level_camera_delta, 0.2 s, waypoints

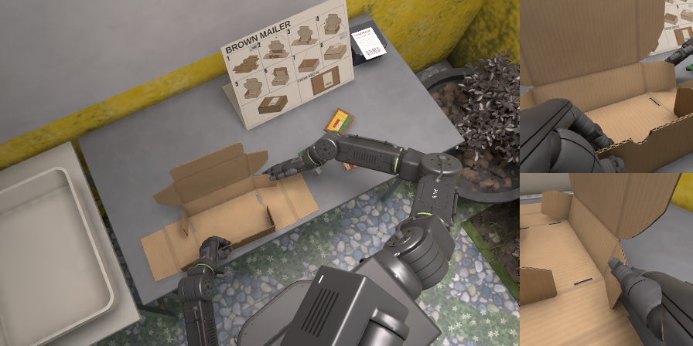R 86 1231 422, -7 83 -56, -91 18 38, 25, tips 47 87 62, 22 121 81, 4 129 85, -15 121 82, -33 103 72. L -93 1217 237, 53 82 22, 36 1 -93, 0, tips 16 -33 103, 18 -42 105, 2 -41 104, -10 -41 101, -22 -40 91. Base. Camera 2050, 0 93 36, 100 0 0

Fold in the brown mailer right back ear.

R492495467510485502499t500500500i500497502m500500500r500500500l500499499 L502509499499500500500t503463476i498522487m502510494r501503499l500501499 B500500500
